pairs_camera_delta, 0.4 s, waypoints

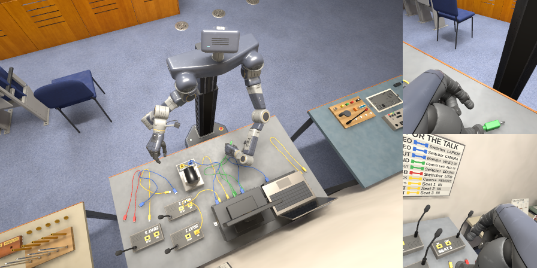R -203 125 1049, 15 78 61, -44 61 -66, 20, tips 15 23 124, 15 71 125, 7 43 74, -10 40 66, -21 39 60. L 220 81 1509, 18 -20 96, 96 25 -12, 14, tips 15 -27 124, 15 -67 125, 6 -43 74, -10 -40 66, -22 -39 60. Base. Camera 1477, 0 -43 -90

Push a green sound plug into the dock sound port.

R: position x=+1 y=-1 z=+0 rotation rx=+0.0 ry=-0.1 rz=+0.0 thumb thumb_x=+0 thumb_y=+1 thumb_z=+0 index index_x=+0 index_y=+0 index_z=+0 middle middle_x=+0 middle_y=+0 middle_z=+0 ring ring_x=+0 ring_y=+0 ring_z=+0 little little_x=+0 little_y=+0 little_z=+0 | L: position x=-2 y=+4 z=+21 rotation rx=-0.4 ry=+0.4 rz=+1.2 grip=+1 thumb thumb_x=-1 thumb_y=+0 thumb_z=+0 index index_x=+0 index_y=+0 index_z=+0 middle middle_x=+0 middle_y=+0 middle_z=+0 ring ring_x=+0 ring_y=+0 ring_z=+0 little little_x=+1 little_y=+0 little_z=-1 | base forward=+0 left=+0 turn_left=+0.0
